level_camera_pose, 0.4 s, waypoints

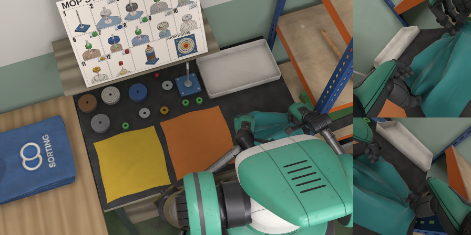R 384 1666 723, 0 100 0, -31 0 95, 0, tips 11 46 121, 22 51 126, 4 58 125, -13 48 122, -28 49 109. L 210 1691 693, 2 100 10, -12 10 -99, 56, tips 14 -13 124, 21 -85 125, 4 -85 126, -12 -85 122, -28 -87 109. Base. Camera 1709, -4 91 41, 100 4 0
R596917431500600500469500595000t500500500i500500500m500500500r500500500l500500500 L552923423502600510488510401056t500500500i500500500m500500500r500500500l500500500 B500500500

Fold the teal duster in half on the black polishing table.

Rt508525486i496477488m500489495 L552923426502599510487510401059t501504501i501500499
